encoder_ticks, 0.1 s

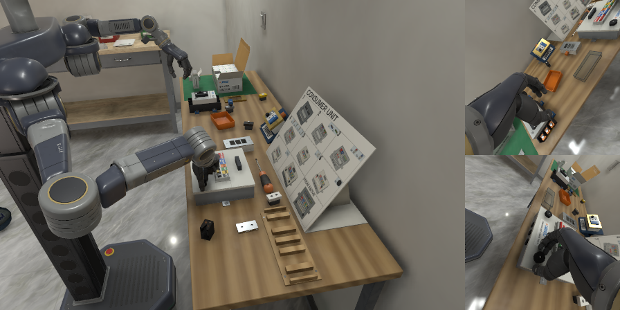R joints 61 75 -95 93 104 -63 -56, 447 -175 74, -1 -1 -100, 14 99 -1, 32, tips 16 20 125, 23 71 125, 6 63 123, -10 40 66, -22 39 60. L joints 101 101 -86 102 118 -58 -28, 405 406 226, 0 0 -100, -90 43 0, 37, tips 15 -21 124, 24 -72 126, 6 -73 125, -10 -40 66, -21 -39 59. Torso joints 603. Base. Camera 442 -902 656, 12 82 -56, 99 -16 -4
2738,2898,972,3108,3235,1327,1409,32,16,20,125,23,71,125,6,63,123,-10,40,66,-22,39,60,3195,3198,1070,3209,3394,1390,1726,37,15,-21,124,24,-72,126,6,-73,125,-10,-40,66,-21,-39,59,603,0,0,2048

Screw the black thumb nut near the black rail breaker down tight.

2739,2898,970,3114,3231,1332,1416,33,15,22,124,23,72,125,6,69,125,-10,40,66,-22,40,59,3198,3198,1071,3211,3395,1390,1724,37,15,-21,124,24,-72,126,6,-73,125,-10,-40,66,-21,-39,60,603,0,0,2048
